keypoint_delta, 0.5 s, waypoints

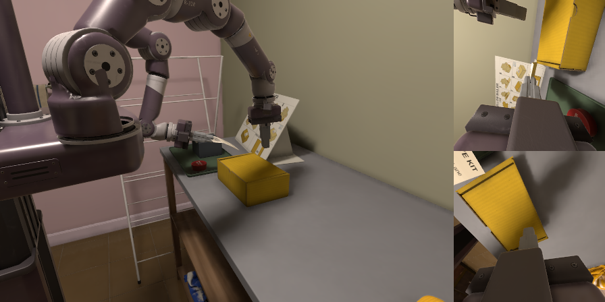R 118 262 825, 6 100 2, 98 -6 16, 0. L -70 272 933, 96 23 14, -23 97 -4, 0. Base. Camera 1272, -1 33 95, 100 3 0

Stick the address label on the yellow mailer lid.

R500500499496500500505500501 L581498407498501502497510501 B500500500
